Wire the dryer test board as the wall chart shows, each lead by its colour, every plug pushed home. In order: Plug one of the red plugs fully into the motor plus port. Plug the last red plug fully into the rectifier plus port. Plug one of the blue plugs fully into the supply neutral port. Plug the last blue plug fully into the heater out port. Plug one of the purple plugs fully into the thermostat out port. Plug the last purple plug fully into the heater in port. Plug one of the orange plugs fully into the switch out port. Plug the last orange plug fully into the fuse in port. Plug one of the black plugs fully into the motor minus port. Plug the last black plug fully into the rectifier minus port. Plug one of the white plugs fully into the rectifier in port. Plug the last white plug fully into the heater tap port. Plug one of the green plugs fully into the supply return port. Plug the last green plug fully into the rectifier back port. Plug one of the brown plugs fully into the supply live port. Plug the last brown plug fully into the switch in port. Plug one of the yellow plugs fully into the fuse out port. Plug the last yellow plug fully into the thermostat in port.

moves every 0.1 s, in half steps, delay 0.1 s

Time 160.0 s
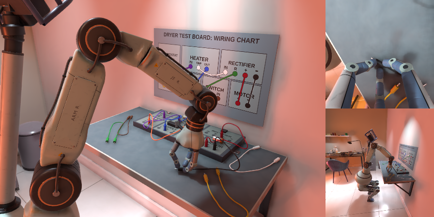C522 R518624424481598501598519497017t500483647i514508647m486508647e459518401

R497508500500498500500
R497506500500498503500
R497506500500500506500
R497506500500500506500
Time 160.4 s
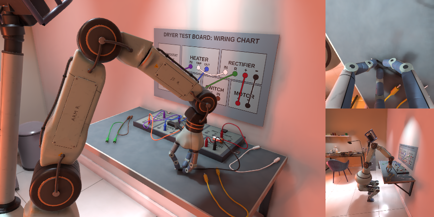C522 R518625424480598500598520498016t500484646i514508647m486508647e460519401

R497506500500500506500
Rt500498502
R500506500500502503500
R499506499500500503500t500498501i496497500m505497500
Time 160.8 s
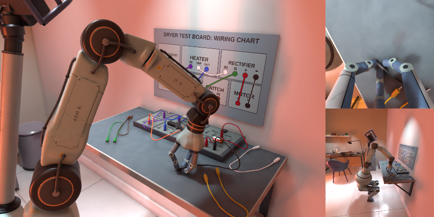C522 R517625424476597501597524498017t500483646i514508647m486508647e462519401

R499506499500500506500t500499500
R499506501500500508500i495497500
R499508501500500511500t500501500i498499499m502499499
R496508502500500514500t500505498i494497496m506497496
